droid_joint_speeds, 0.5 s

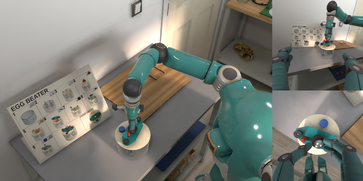R joints 105 58 -66 98 -80 99 -16, 487 -142 169, 0 0 -100, -16 -99 0, 29, tips 0 -24 145, 12 23 146, -12 22 146. L joints 24 41 18 117 -69 66 -135, 453 196 199, 36 -93 -7, -93 -37 0, 126, tips 0 75 145, 12 -74 147, -12 -74 147. Torso joints 448. Base. Camera 574 609 1170, -9 -69 -72, -99 14 0

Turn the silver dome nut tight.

[-0.08, -0.02, 0.10, 0.01, -0.05, 0.06, -2.03, 0.77, 0.000, 0.000, 0.000, 0.000, 0.000, 0.000, 0.000, 0.000, 0.000, -0.01, -0.01, -0.01, -0.01, 0.00, 0.00, -0.01, 0.00, 0.000, 0.000, 0.000, 0.000, 0.000, 0.000, 0.000, 0.000, 0.000, 0.002, 0.000, 0.000, 0.000]
